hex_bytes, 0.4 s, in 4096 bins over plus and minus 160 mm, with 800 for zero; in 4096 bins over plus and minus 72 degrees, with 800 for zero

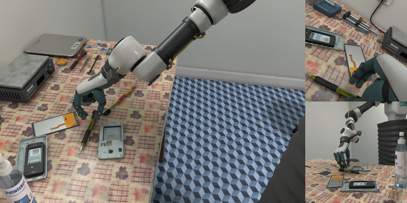R -175 534 567, -7 98 -20, -99 -4 12, 21, tips 15 28 124, 24 64 125, 6 65 125, -10 39 65, -22 40 58. Camera 577, 1 65 76, 100 -1 0

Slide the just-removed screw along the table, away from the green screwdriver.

80C8037C6800800800C478017F280D80082480C7FF7E880280080080080A7F2811
